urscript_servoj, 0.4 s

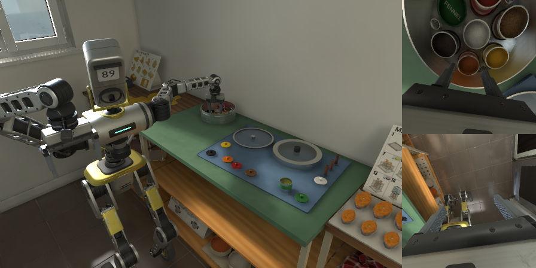R joints -22 140 50 87 -44 105 -145, 386 -254 1202, 0 0 -100, 0 -100 0, 110. L joints 93 141 -90 69 -93 91 50, -96 707 894, 0 0 -100, 85 52 0, 61. Torso joints 354. Base. Camera 1099 -385 1641, -68 55 -49, 64 76 -4
servoj([-0.3902, 2.4499, 0.8792, 1.5122, -0.7638, 1.8263, -2.5306]) # right
rq_move(0) # right
servoj([1.6222, 2.4533, -1.5631, 1.2021, -1.6239, 1.5906, 0.8682]) # left
rq_move(113) # left
set_torso([0.354])
set_base([0.000, 0.000, 0.0000])

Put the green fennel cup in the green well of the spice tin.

servoj([-0.3905, 2.4479, 0.8783, 1.5174, -0.7648, 1.8227, -2.5287]) # right
servoj([1.5431, 2.4180, -1.4114, 1.3937, -1.5941, 1.6958, 0.9477]) # left
set_torso([0.355])
